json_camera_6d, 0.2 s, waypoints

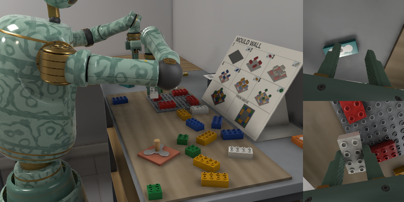R 9 -38 1234, 2 94 33, 100 -4 4, 30. L -78 -180 1527, 4 94 33, 22 31 -92, 41. Base. Camera 459, -3 -94 -34
{"right": {"position": [0.009, -0.038, 1.234], "rotation": [-0.046, -0.333, 0.942, 0.999, -0.038, 0.035], "gripper": 0.030}, "left": {"position": [-0.078, -0.180, 1.527], "rotation": [0.974, -0.110, 0.198, 0.223, 0.313, -0.923], "gripper": 0.041}, "base": [0.000, 0.000, 0.000]}

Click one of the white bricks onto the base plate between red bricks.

{"right": {"position": [0.029, -0.036, 1.245], "rotation": [-0.185, -0.327, 0.927, 0.982, -0.095, 0.162], "gripper": 0.001}, "left": {"position": [-0.078, -0.180, 1.527], "rotation": [0.974, -0.110, 0.199, 0.224, 0.313, -0.923], "gripper": 0.041}, "base": [0.000, 0.000, 0.000]}
